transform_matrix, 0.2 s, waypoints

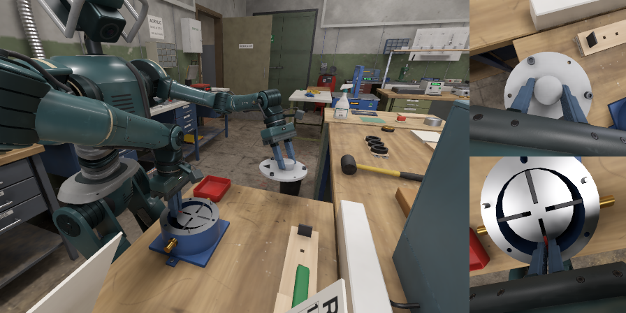R 306 -180 72, 0 0 -100, -20 -98 0, 4. L 601 23 142, 33 -31 -89, -67 -74 1, 43. Base. Camera 534 -627 443, -14 90 -40, 99 16 0
right matrix: 0.980 -0.197 -0.003 0.306 -0.197 -0.980 0.002 -0.180 -0.003 -0.001 -1.000 0.072; gripper: 0.004
left matrix: 0.658 -0.674 0.335 0.601 -0.597 -0.739 -0.313 0.023 0.458 0.006 -0.889 0.142; gripper: 0.043
base: 0.000 0.000 0.000

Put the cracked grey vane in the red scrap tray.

right matrix: 0.980 -0.197 -0.002 0.306 -0.197 -0.980 0.002 -0.180 -0.003 -0.002 -1.000 0.086; gripper: 0.000
left matrix: 0.658 -0.674 0.335 0.600 -0.597 -0.739 -0.314 0.024 0.459 0.007 -0.888 0.144; gripper: 0.033
